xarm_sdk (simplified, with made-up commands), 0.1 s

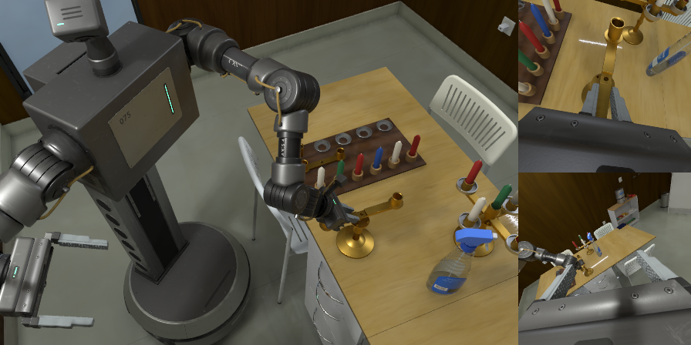R 392 -398 579, 80 52 -30, 49 -86 -16, 110. L 626 167 174, 47 53 -70, 75 -66 0, 22. Camera 792 -488 1195, -36 51 -78, 86 51 -6
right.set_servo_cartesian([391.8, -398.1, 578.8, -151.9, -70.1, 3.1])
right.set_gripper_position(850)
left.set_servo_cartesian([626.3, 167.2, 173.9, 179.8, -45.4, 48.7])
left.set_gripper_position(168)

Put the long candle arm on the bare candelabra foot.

right.set_servo_cartesian([391.0, -398.6, 578.8, -151.8, -70.1, 3.0])
left.set_servo_cartesian([625.7, 167.0, 170.7, 179.8, -46.1, 48.7])
left.set_gripper_position(0)
